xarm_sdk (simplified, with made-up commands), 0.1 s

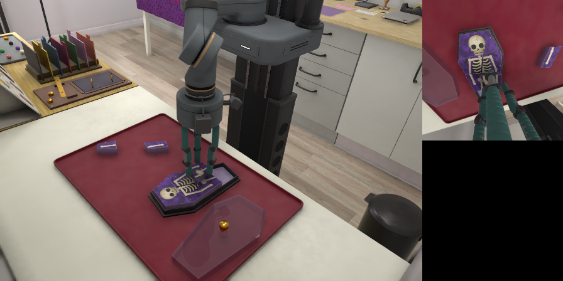R 466 253 56, 0 0 -100, 42 -91 0, 42. Camera 874 706 585, -56 -57 -60, -73 68 4
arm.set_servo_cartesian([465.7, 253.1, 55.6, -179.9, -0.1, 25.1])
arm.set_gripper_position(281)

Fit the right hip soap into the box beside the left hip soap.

arm.set_servo_cartesian([465.6, 253.8, 50.4, -179.9, -0.1, 25.1])
arm.set_gripper_position(217)
